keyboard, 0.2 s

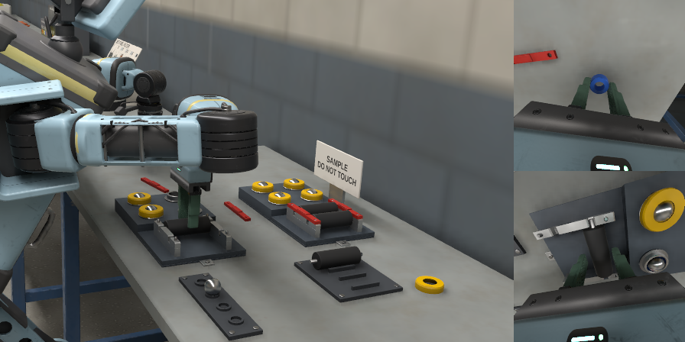R -114 508 1363, -1 100 -1, -44 1 90, 46. L -274 524 1874, -1 100 0, -31 0 95, 32. Base. Camera 564, 2 28 96, 100 -6 0

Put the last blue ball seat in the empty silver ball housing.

R> d7 r27 s24 e1 x4 L> d10 r38 s26 x32
